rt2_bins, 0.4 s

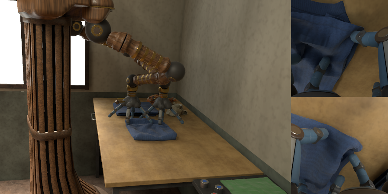R 415 5 833, -1 0 -100, 65 76 -1, 70, tips 0 -44 179, 145 0 158, 0 45 179, -146 0 158. L 614 -78 831, 0 0 -100, 64 77 0, 70, tips 0 44 179, 143 0 160, 0 -45 179, -146 0 157. Base. Camera -386 -1558 1484, 49 83 -26, 87 -49 7

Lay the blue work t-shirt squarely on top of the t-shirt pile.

0 128 126 135 128 128 128 164 128 128 128 128 128 128 128 128 128 128 128 128 128 128 128 128 128 128 164 128 128 128 128 128 128 128 128 128 128 128 128 128 128 128
